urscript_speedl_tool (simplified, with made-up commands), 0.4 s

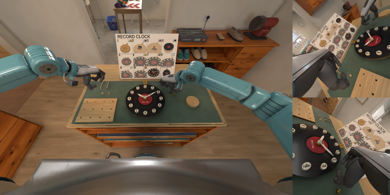R 121 465 381, 1 100 -3, -62 3 79, 12, tips 17 28 107, 17 66 108, 6 44 73. L -246 375 345, 0 100 0, -49 0 -87, 15, tips 17 -26 106, 17 -68 108, 6 -44 74. Base. Head 0 55. Camera 550, 0 82 57, 100 0 0

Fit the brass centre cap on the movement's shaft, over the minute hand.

right: speedl(in_tool([-0.140, -0.067, 0.034, -0.07, -0.05, -0.26]), a=5)
right: rq_move(224)
right: set_thumb([0.000, 0.000, 0.000])
right: set_index([0.000, 0.000, 0.000])
right: set_middle([0.000, 0.000, 0.000])
left: speedl(in_tool([0.000, 0.000, 0.000, 0.00, 0.00, 0.00]), a=5)
left: rq_move(215)
left: set_thumb([0.000, 0.000, 0.000])
left: set_index([0.000, 0.000, 0.000])
left: set_middle([0.000, 0.000, 0.000])
set_base([0.000, 0.000, 0.000])
set_head([0.00, 0.00])
